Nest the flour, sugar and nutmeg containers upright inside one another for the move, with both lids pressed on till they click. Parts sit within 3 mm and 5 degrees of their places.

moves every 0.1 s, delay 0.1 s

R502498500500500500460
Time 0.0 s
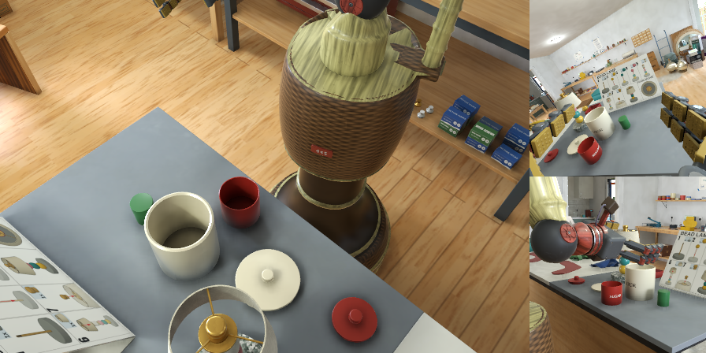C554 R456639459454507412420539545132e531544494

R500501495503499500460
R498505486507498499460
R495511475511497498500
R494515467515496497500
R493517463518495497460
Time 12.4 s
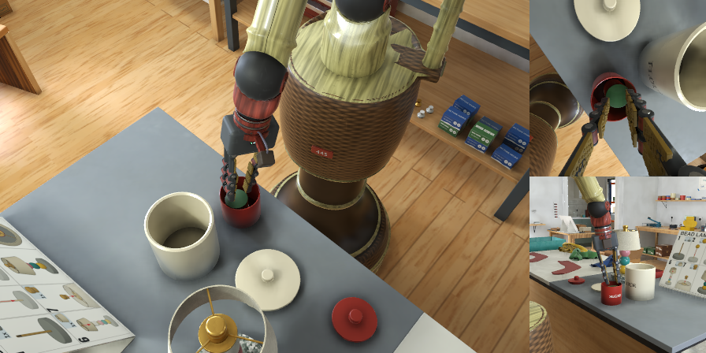C554 R485688381484599493409483462023e532543446

R496499498504500489500
R498498500503500492500
R499497501
R500498502
hold
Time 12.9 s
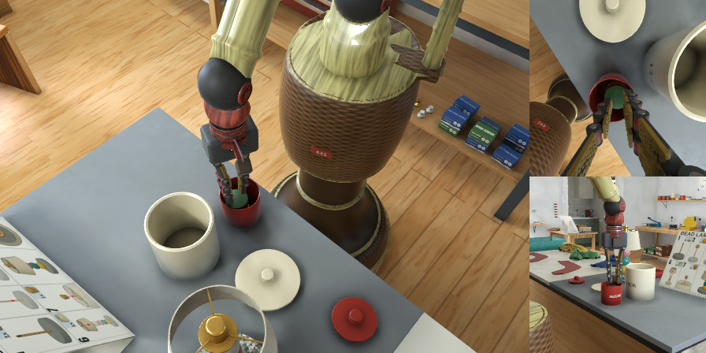C554 R483688380500600500408500461018e526545441

R501499501500500500494
hold
hold
hold
R500499501
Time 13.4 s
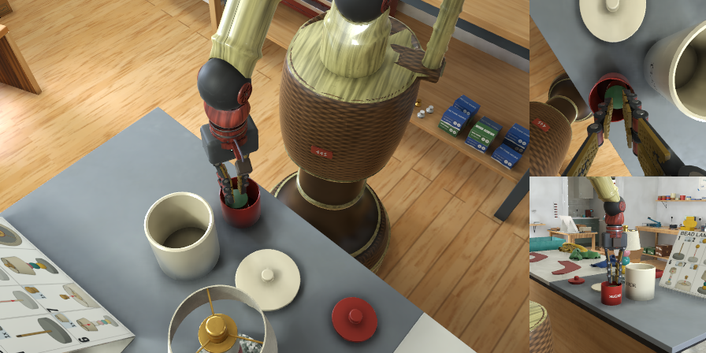C554 R484688380500600500408500461013e526545441

R500505501
R500512501
R500513501
R500509501
R502503502
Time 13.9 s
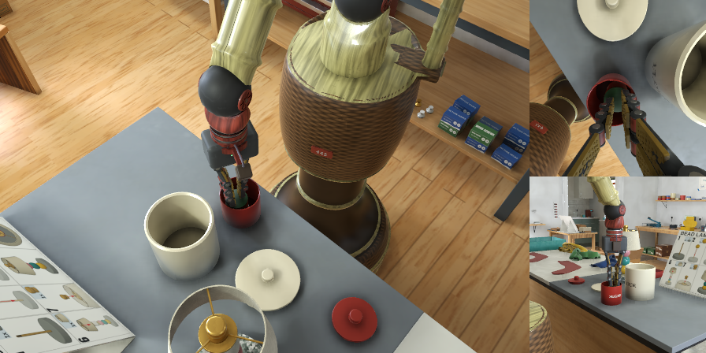C554 R484692380500600500408500461012e524547439

R504500504
R505499505
R504499504
R503497503
R501493502
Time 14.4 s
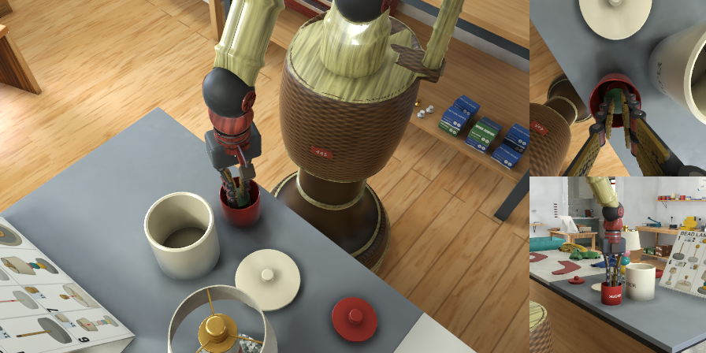C554 R485693381500600500408499461012e524547439

R500485501
R500479501
R500483501
hold
hold
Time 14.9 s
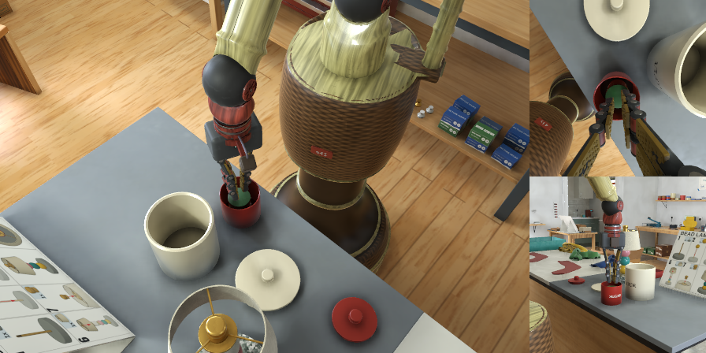C554 R485687381499600500408499461012e527544443

hold
hold
R501508500500501500500
R501516500
R501518500
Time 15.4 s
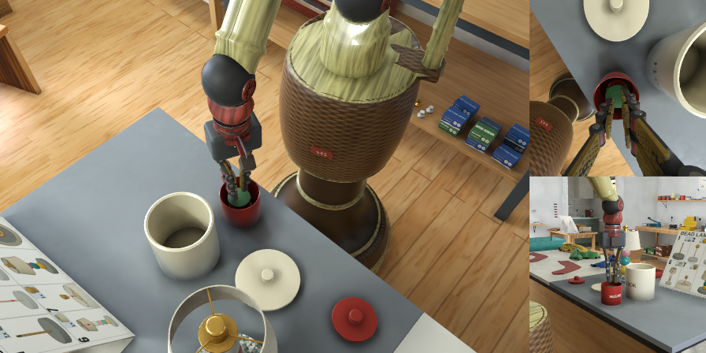C554 R485688381500600500408500462012e527545442

R500511500
hold
R502500503
R502498503
R501494502
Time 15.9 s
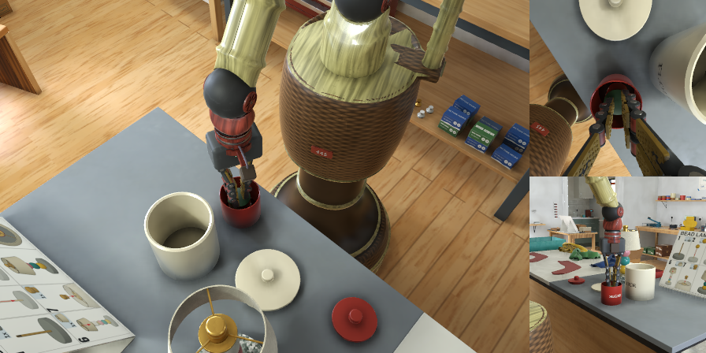C554 R485693380500600500407500462012e525547439

R500486501
R500480501
R501484502
R501492502
hold
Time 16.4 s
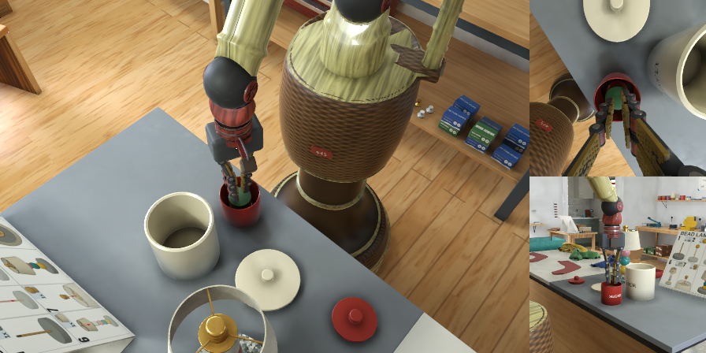C554 R486688381499600500407499462012e527545442

hold
hold
R507493493499500500534
R516488484498500499500
R528489471495500498500
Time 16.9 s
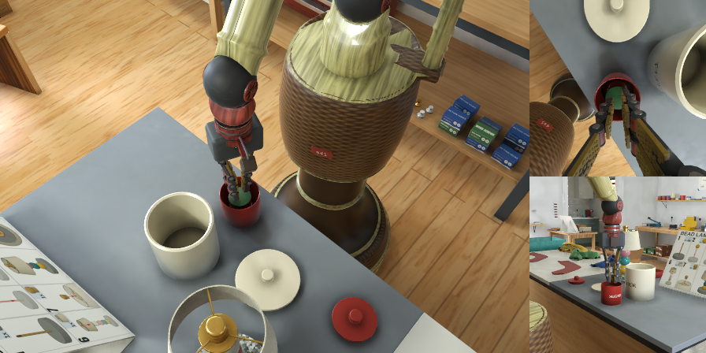C554 R486687380500600500407500462012e527545442

R536495462492499496500
R541499456490499495500
R541500455489499495500
R542501456490499495500e508504482
R542501456490499495500e507505479
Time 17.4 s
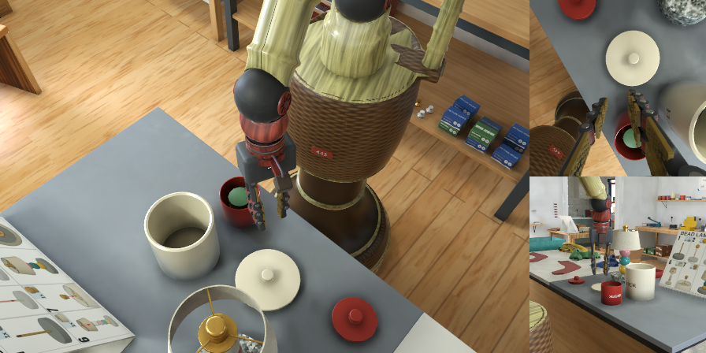C554 R503685361505599488408500461039e533545439

R541501455490499496500
R541501455490499496500
R541502456490499495500
R541503456489499495500
R539508458489499495500
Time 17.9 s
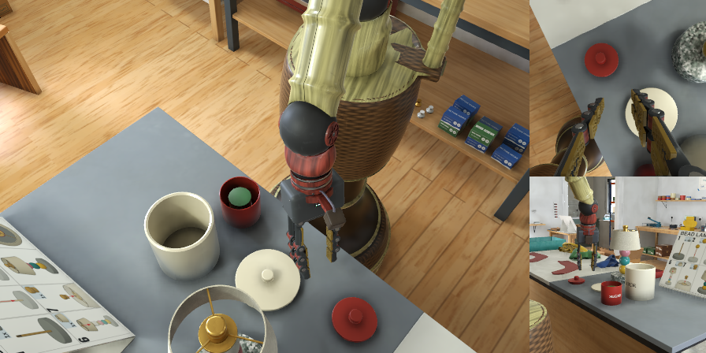C554 R524687338511596473408500460046e537548429

R537512460489499495500
R527516470491500496500
R516517482494500497500
R507511493
hold
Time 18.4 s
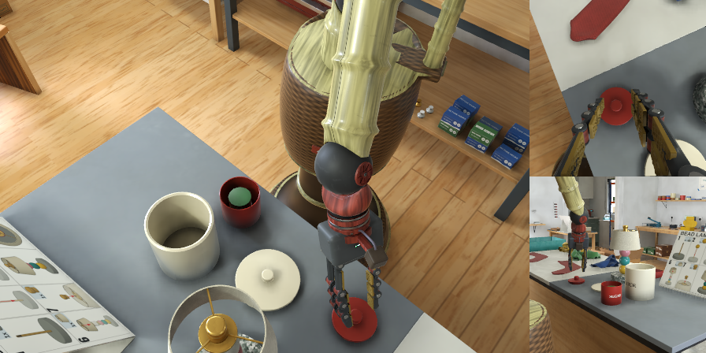C554 R540694320518590460409500459046e541555419

hold
hold
R499499501499500500500
hold
hold
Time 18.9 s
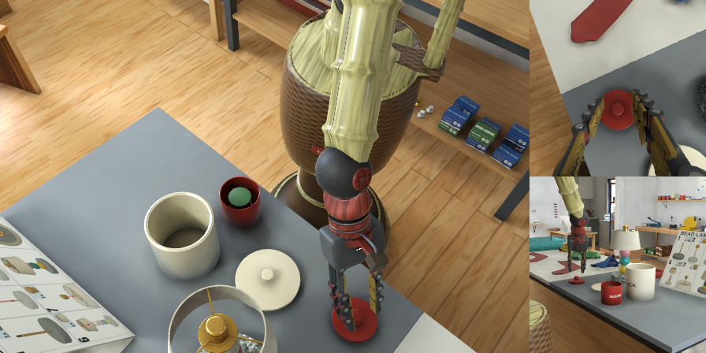C554 R540695320518589459409500459046e541556419

hold
R499507506
R498515508
R498520508500500499500
R499516503
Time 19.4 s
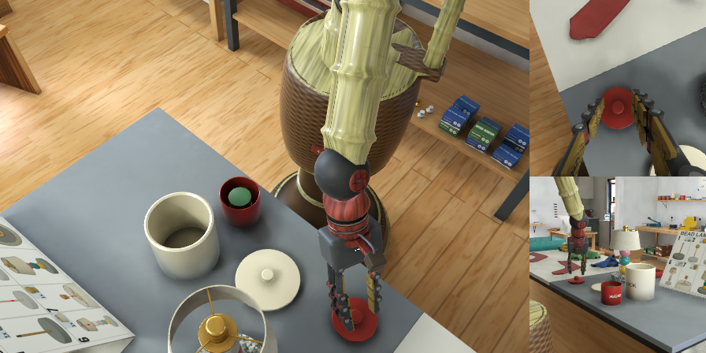C554 R540698321518589459409500459046e540557418

R500509502
R500502502
hold
R499498502500500500460
R499498501500500500460
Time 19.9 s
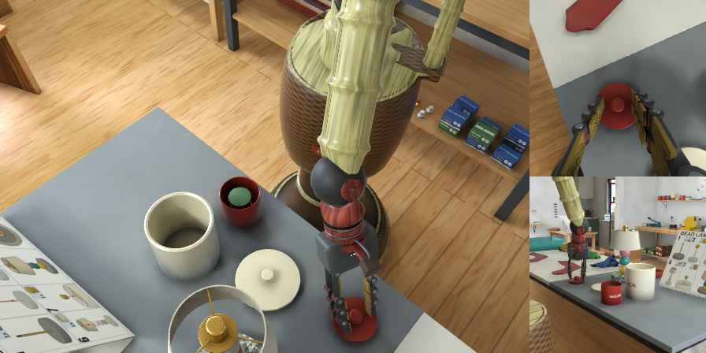C554 R540703321519589459409500459046e540560416

R500499501500500500460
hold
hold
R499498502500500500460
R499498502500500500461
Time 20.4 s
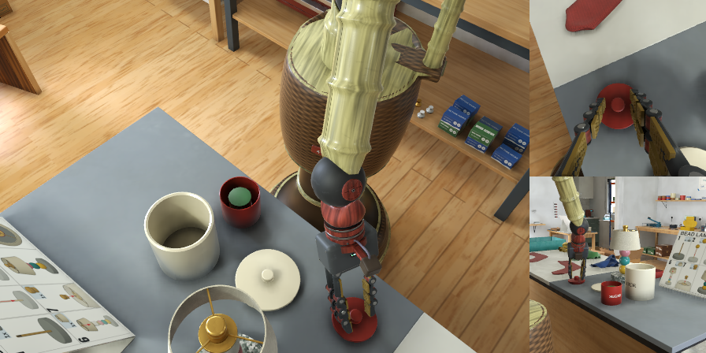C554 R540703321519589459409500459038e540560416

hold
hold
hold
hold
hold
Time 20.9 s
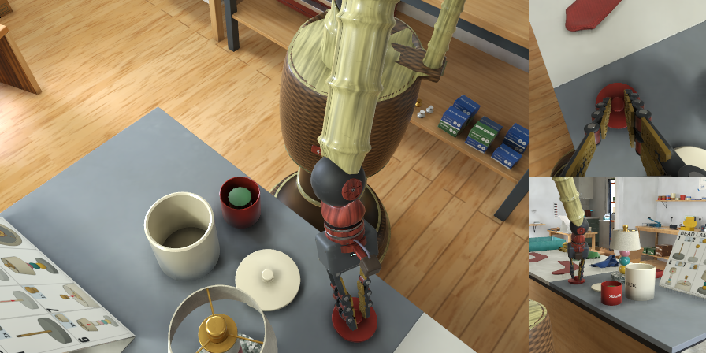C554 R540703322519589459409500459022e540560416

R497486505500501500500
R494475510500502500500
R485467522499505500500
R478471536500507500500
R472473543500509500500
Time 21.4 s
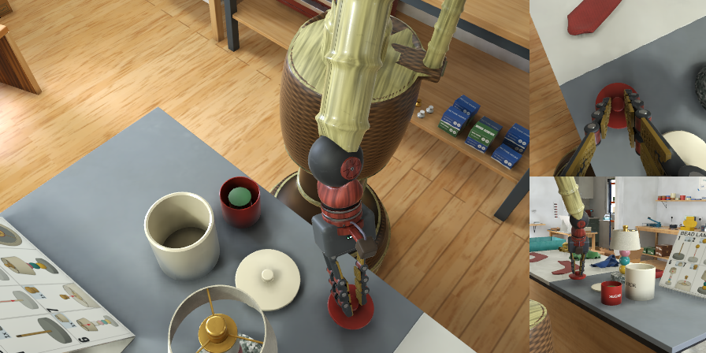C554 R536694327517589457407500463022e540555422

R470478545501509500500
R469482546501509500500
R469485546501509500500
R469485547501509500500
R468485548501509500500
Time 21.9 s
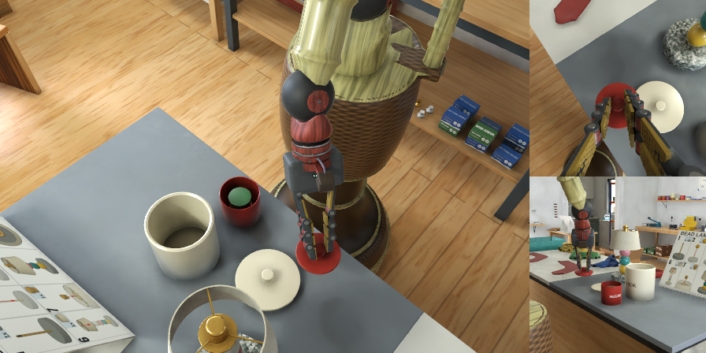C554 R522684349511589455403500478022e539544443

R468485548501508500500
R468486548501508501500
R469487547501509501500
R468488547501510500500
R468492547501510500500
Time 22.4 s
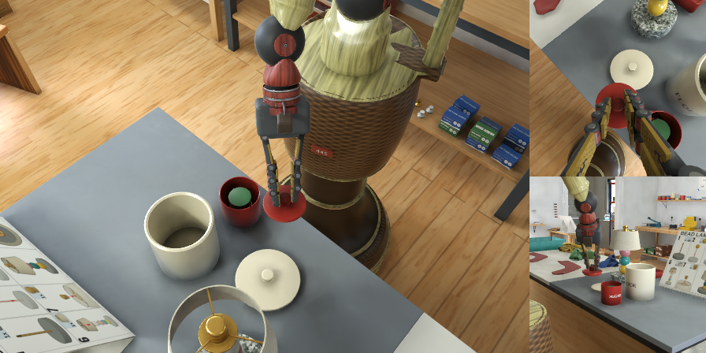C554 R507677372504589454400500492022e541539461

R470497545501510500500
R477506535501508501500
R485511523501506501500
R493510511
R498504504
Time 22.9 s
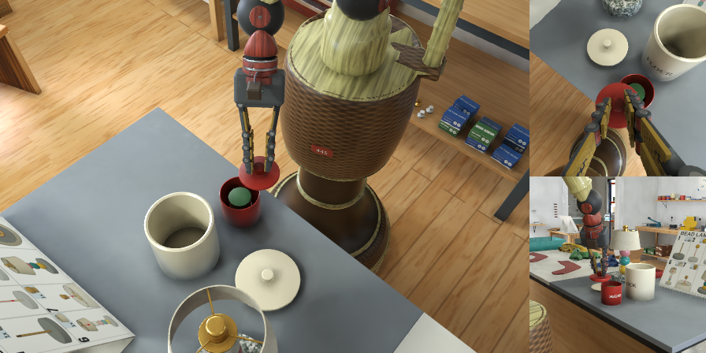C554 R496679389498589454400500505022e543538470

hold
hold
hold
R492499496
R485500490
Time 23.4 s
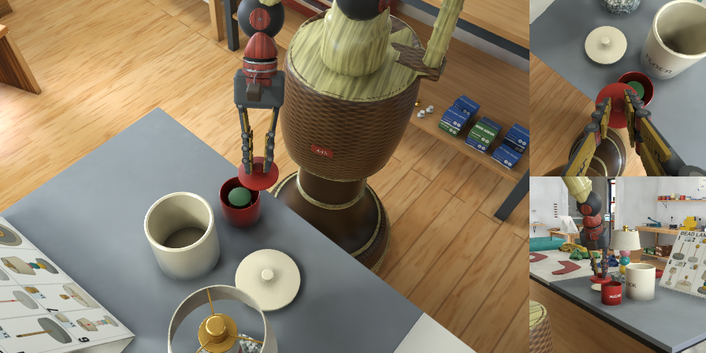C554 R496680389497589454400500506022e543538470

R480502485
R480503485500501500500
R484505489
R490506494
R497507499
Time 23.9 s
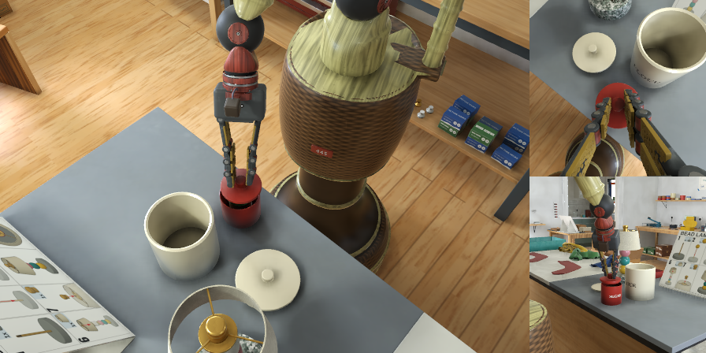C554 R487682382498589455400500506022e535540463

R500506501
R501506501
R500506500
R500507501
R500507501
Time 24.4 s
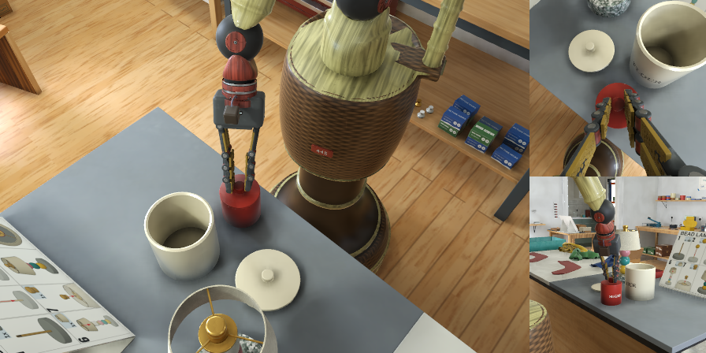C554 R486686382497589454400500507022e533542460

R501511502
R501513502
hold
hold
R500505502
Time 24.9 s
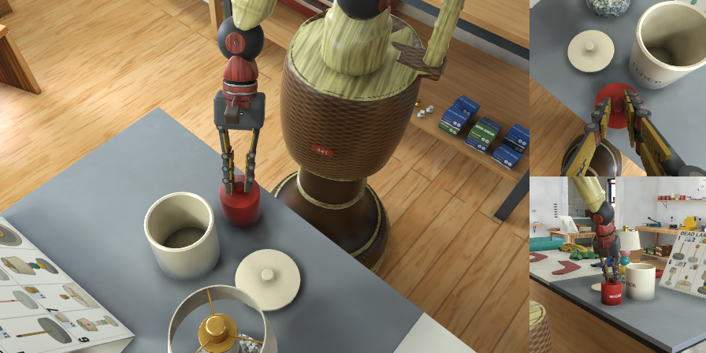C554 R486686382496588453400499506022e532543460

R500497502
R500488502
R500476501
R501461502500501500500
R501451502
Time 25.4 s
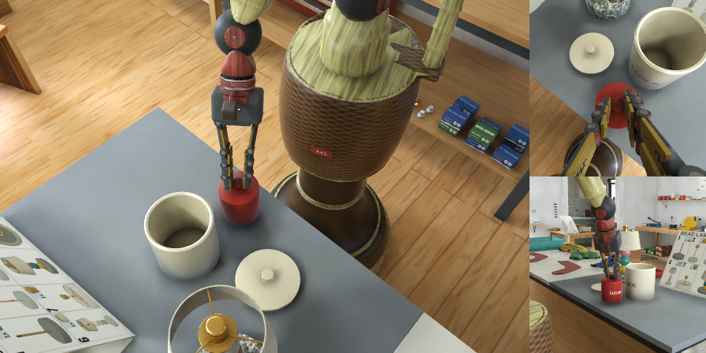C554 R486681382497589455400500507022e534541462

R500446500500501500500
R498445498500501500500
R495446495
R491448492499501500500
R484453486499502500500
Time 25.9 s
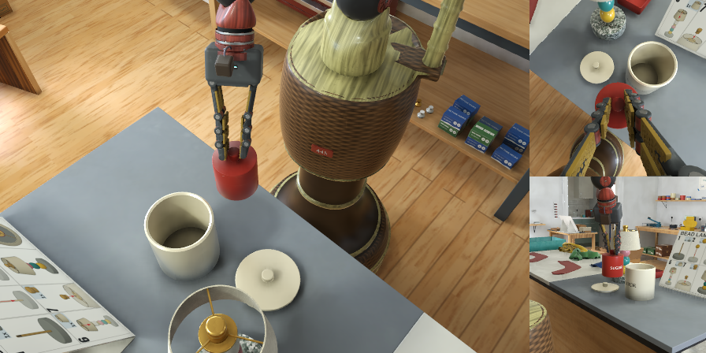C554 R485656381496589455400500509022e545534473

R477461480
R469478473500501500500
R466495470500501500500
R472509475
R482513485
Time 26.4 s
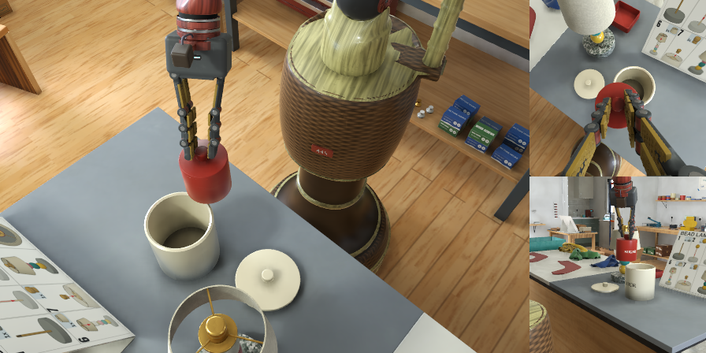C554 R471645369496590456401501511022e540534468

R493508496
hold
hold
R501498501
hold
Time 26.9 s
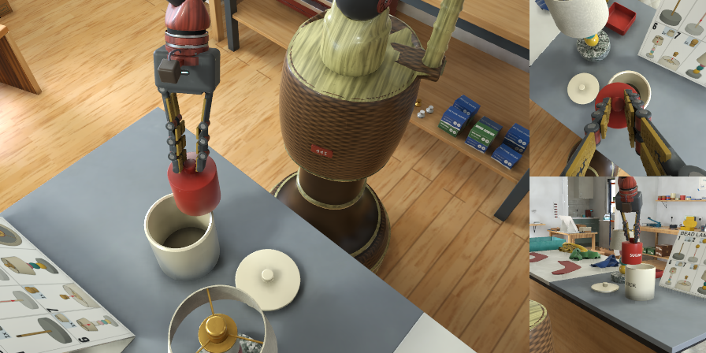C554 R468648366495589455401500511022e535535463

hold
hold
R502498501
hold
hold
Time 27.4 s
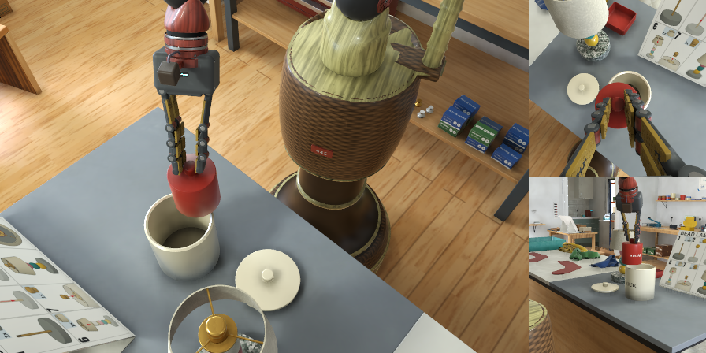C554 R468648366495589455401500511022e535535463

hold
R490499491
R481502482
R477514479
R482528483499501500500
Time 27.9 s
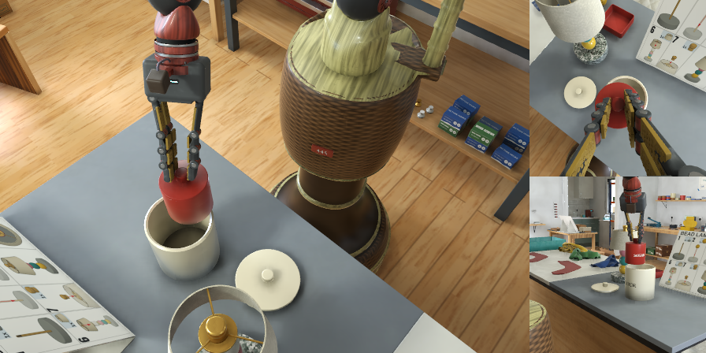C554 R464649361495590456401500511022e532537459

R490539492
R498544499
R502547503
R503547503
R501540502
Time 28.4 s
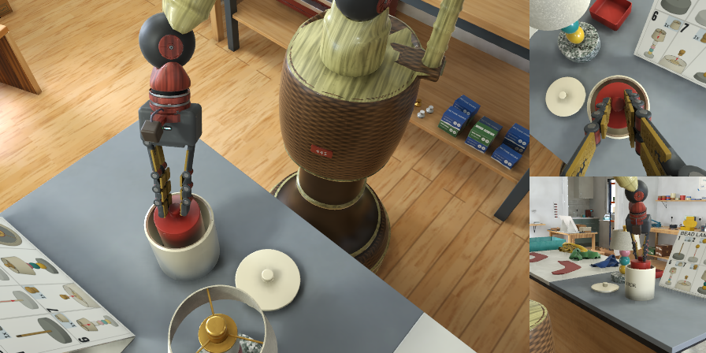C554 R460671357495589455401500512022e521543449

R501531502
R501516502
R502505503
hold
hold
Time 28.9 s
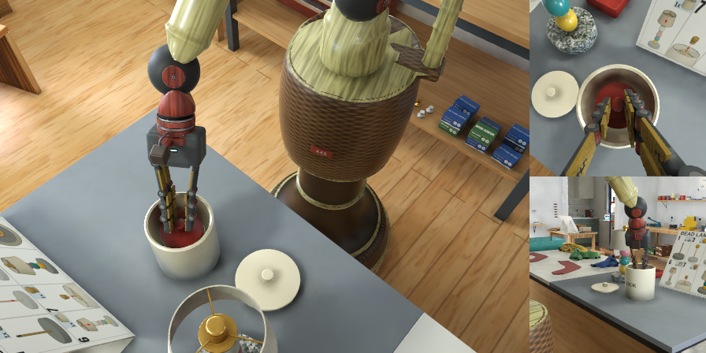C554 R460682358495589455401500512022e516548444

hold
hold
hold
hold
R500500500
R500503499
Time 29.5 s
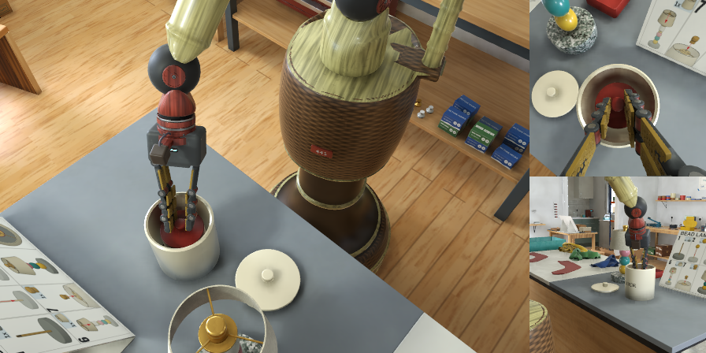C554 R460682358495589455401500512022e516548444

R500505499
R501505500
hold
hold
R501499502
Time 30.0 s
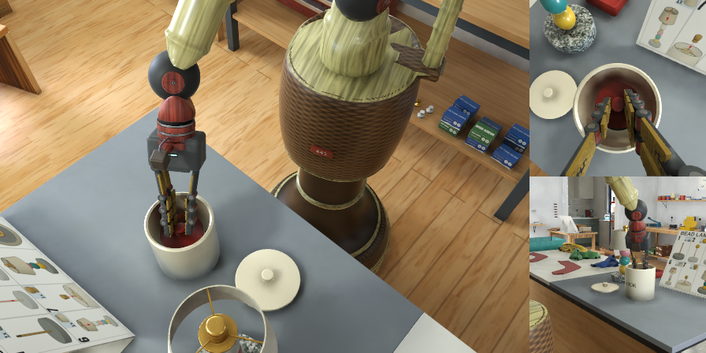C554 R459684357495589455401500512022e515549442

hold
hold
hold
R501500501
hold
hold
R501501501500500500511
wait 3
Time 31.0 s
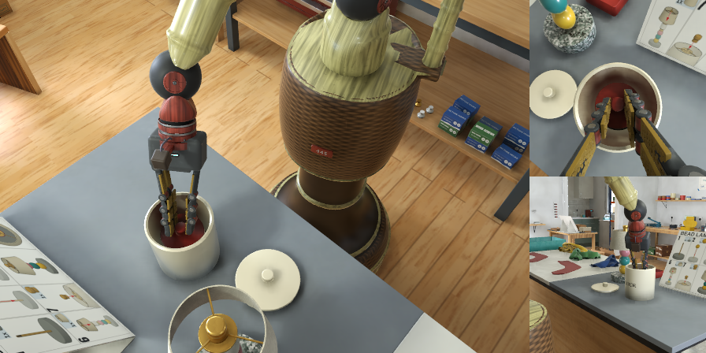C554 R460684357494589455401500512022e515549442

hold
hold
hold
hold
hold
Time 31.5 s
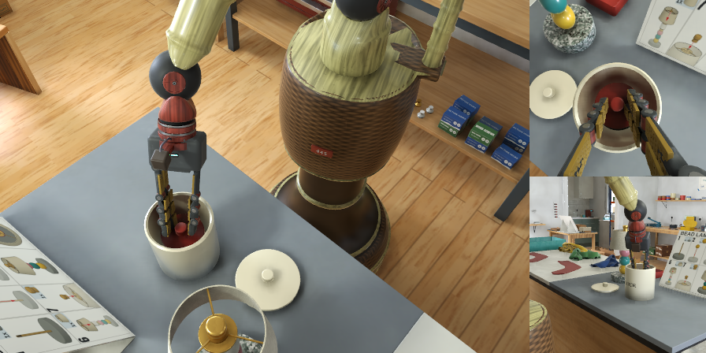C554 R459685357494589455401500512032e515549442

hold
R501488501
R501475501500500499512
R503459500500499500500
R508454499500498500500
R523464492500496500500
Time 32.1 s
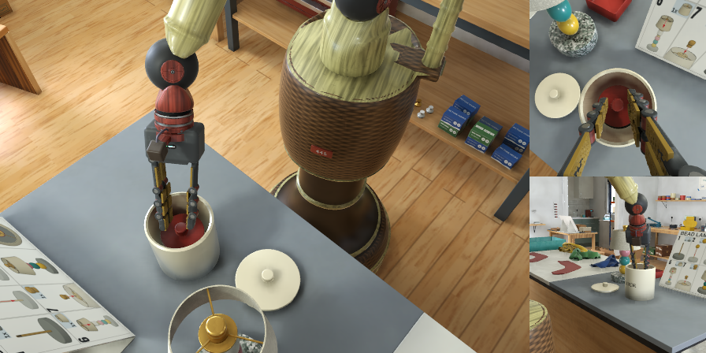C554 R460677357495589455401500512033e518546445

R539482485500493500500
R550499481500492500500
R551507480500493500500
R550513482500493499500
R547517483499493499500
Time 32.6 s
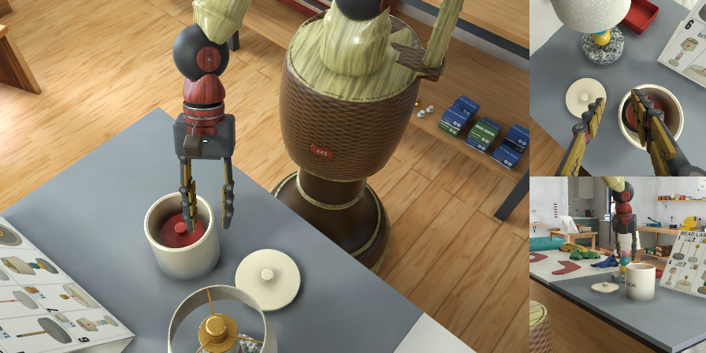C554 R478669350499589455400500502045e527542447

R543525486499493499500
R538532488499493500500
R529539491500492500500
R520542494500493499500
R510537498499495499500
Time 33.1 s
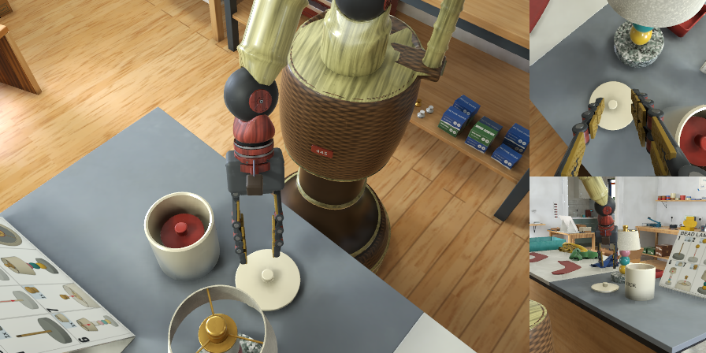C554 R498683342504589455401500490045e529547438

R504527500499497500500
R500513502499498500500
hold
hold
hold
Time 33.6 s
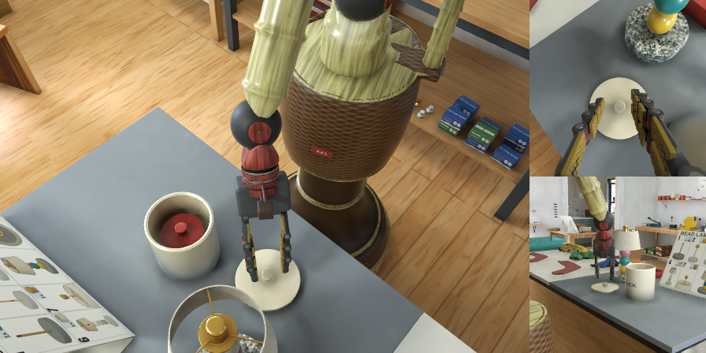C554 R501695341508589455401500484045e527553432

R500499501
R500504501
R499512502
R498517503
R498517502
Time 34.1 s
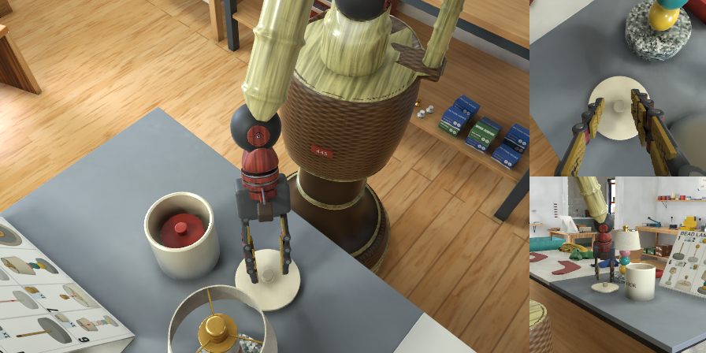C554 R501699341508589455401500484045e526554431

R499512502499500501500
hold
hold
R500498501
R500499501500500500460
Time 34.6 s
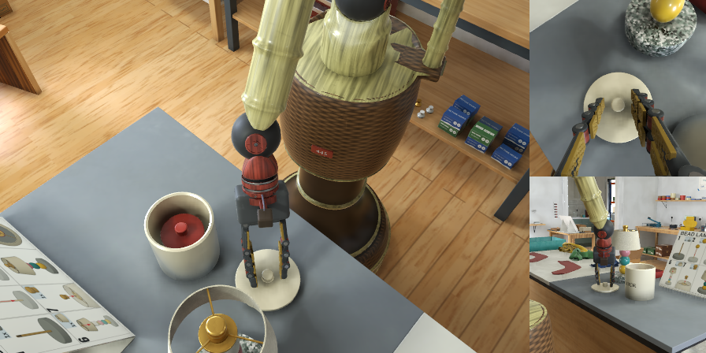C554 R500703341507589454401499484045e525558429

R500499501500500500460
R500499501500500500460
hold
hold
R500498502500500500460
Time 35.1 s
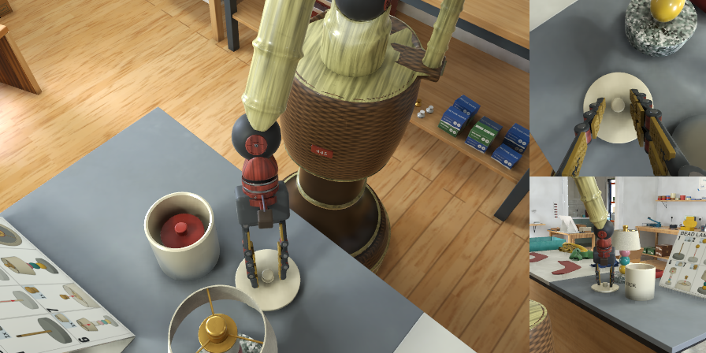C554 R500703341507589454401499484038e525558428

R500498502500500500465
hold
hold
hold
hold
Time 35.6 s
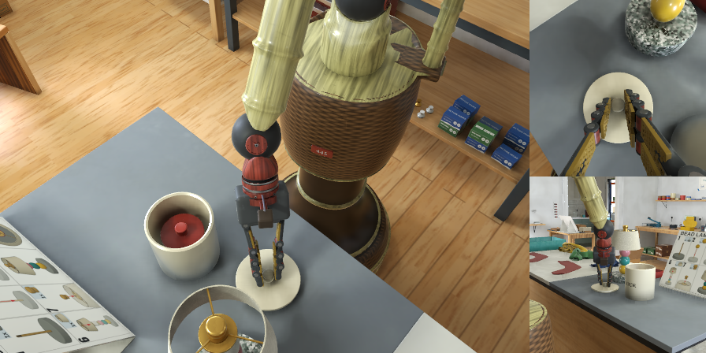C554 R500703341507589455401499484023e525558429

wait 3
R499498502
hold
hold
R500498502
hold
hold
R500483502500501500500
R499467501500502500500
R498449500499504500500
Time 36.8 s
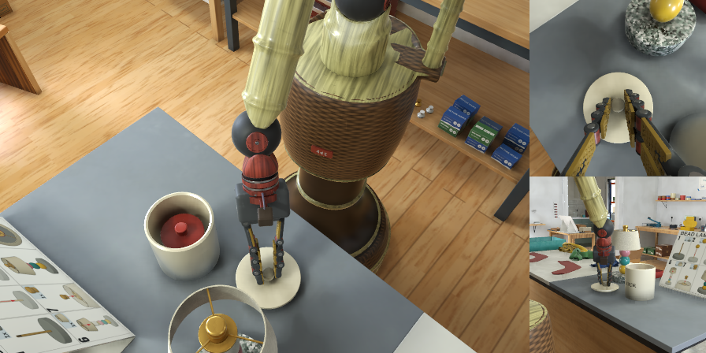C554 R500700342506589455401500485023e525557429

R498441503499505499500
R495435504499506500500
R490436508500507500500
R481442513500507500500
R471449520500507500500
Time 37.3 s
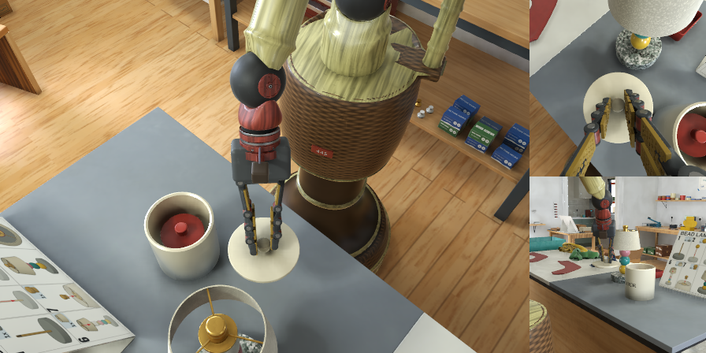C554 R498672344502589454400500495023e533542443

R461463528500507500500
R454477533500507500500
R452492536500507500500
R453502534500507500500
R465511527500506500500
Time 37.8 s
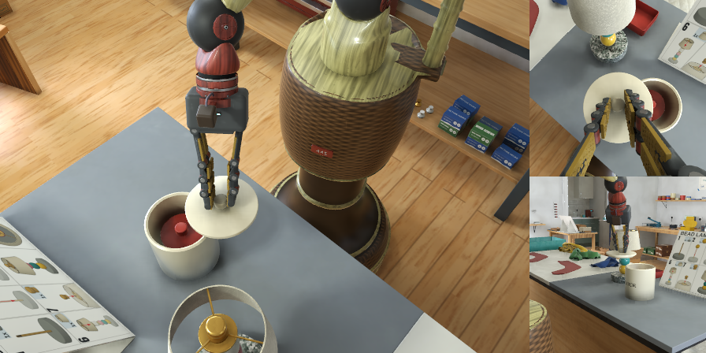C554 R478660358498589454400500506023e533537456

R478516517500505501500
R491512508
hold
hold
R501497502
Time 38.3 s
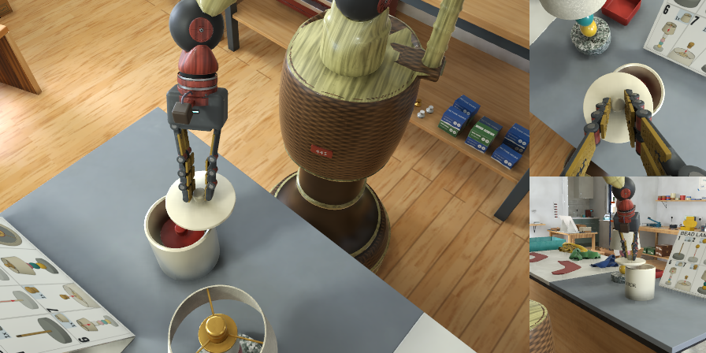C554 R470666364495589454401500511023e529539456

hold
R496498499
R489499493
R481500488
R477501485
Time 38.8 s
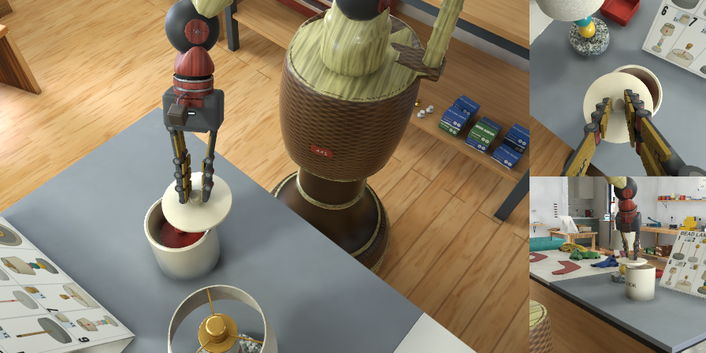C554 R468666362495589454401500511023e528539454

R480503487
R487505492
R494506497
R498505500
R501505501
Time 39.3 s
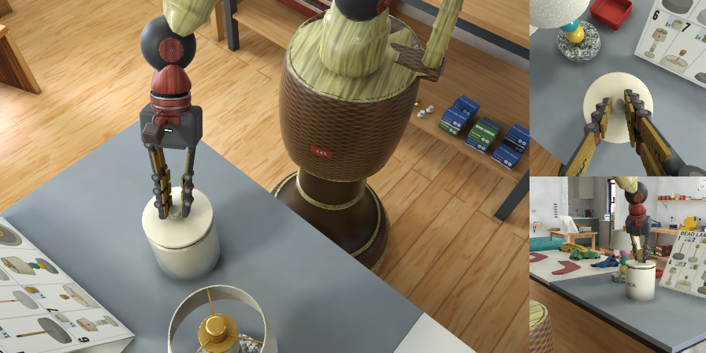C554 R460670357495589454401500511023e521543448

R501505501
R501507501
R501508501
R501510502
R501514502
